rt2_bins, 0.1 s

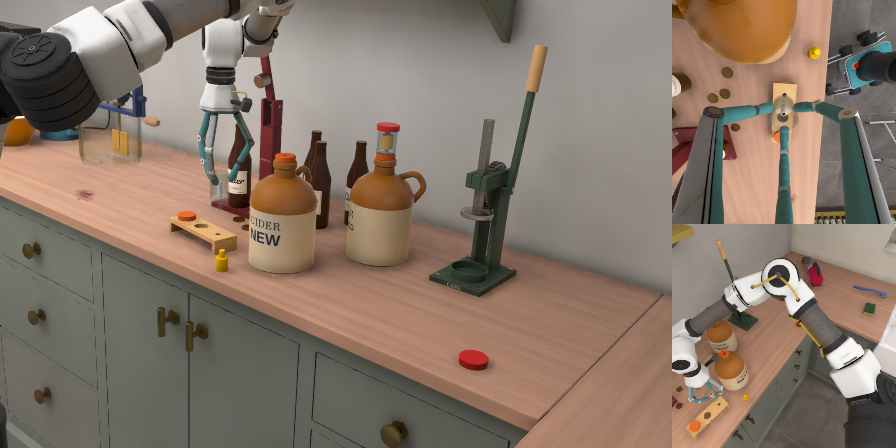R 564 -204 165, 1 0 -100, -57 82 0, 35, tips 0 -23 198, 20 12 199, -22 13 199. Camera -819 -858 598, 91 26 -33, 29 -95 7

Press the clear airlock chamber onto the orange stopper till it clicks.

0 128 123 147 128 128 128 226 128 128 128 128 128 128 128 128 128
